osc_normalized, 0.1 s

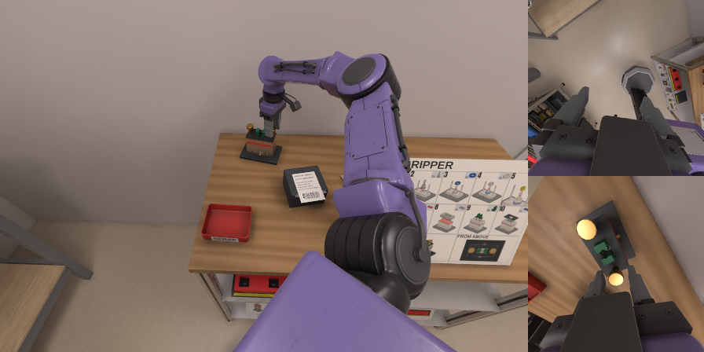R 510 -602 131, 0 0 -100, 15 -99 0, 42. L 403 427 509, 0 0 -100, 0 -100 0, 94. Base. Head -50 49. Camera 100 -60 670, 41 -50 -76, -77 -64 0

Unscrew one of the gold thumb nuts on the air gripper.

[0.002, 0.002, 0.000, 0.000, 0.000, -0.349, 0.10, 0.000, 0.000, 0.000, 0.000, 0.000, 0.000, -1.00, 0.000, 0.000, 0.000, 0.000, 0.000]
